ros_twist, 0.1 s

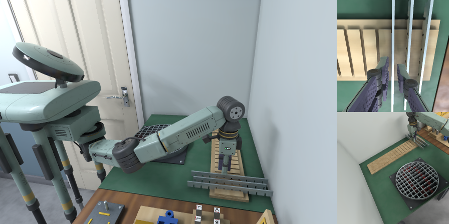R 827 -64 944, -2 0 -100, 1 -100 0, 14. Base. Camera 786 -651 1444, -24 88 -41, 97 23 -7

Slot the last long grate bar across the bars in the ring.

twist: {linear: {x: 0.023, y: -0.004, z: -0.064}, angular: {x: 0.00, y: 0.00, z: 0.00}}
gripper: {position: 0.014}
cmd_vel: {linear: {x: 0.000, y: 0.000}, angular: {z: 0.00}}
